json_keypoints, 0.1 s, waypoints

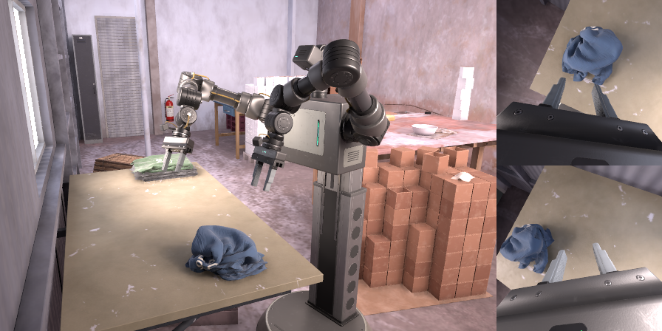R 603 -215 1065, 48 25 -84, 40 -91 -4, 50. L 468 134 1065, 34 -1 -94, -2 -100 1, 51. Base. Camera 1244 1033 1467, -60 -75 -27, -78 63 0
{"right": {"points": [545.0, -244.6, 1165.7, 589.0, -182.9, 1066.3, 617.3, -246.9, 1063.8]}, "left": {"points": [427.5, 136.0, 1178.3, 467.6, 98.9, 1065.8, 468.8, 169.5, 1065.1]}, "base": [0.0, 0.0, 0.000]}

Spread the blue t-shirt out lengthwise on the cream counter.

{"right": {"points": [538.9, -194.9, 1105.1, 574.9, -132.5, 1002.9, 609.3, -193.6, 1001.8]}, "left": {"points": [415.7, 151.9, 1121.5, 434.4, 113.6, 1003.9, 445.5, 183.4, 1004.1]}}
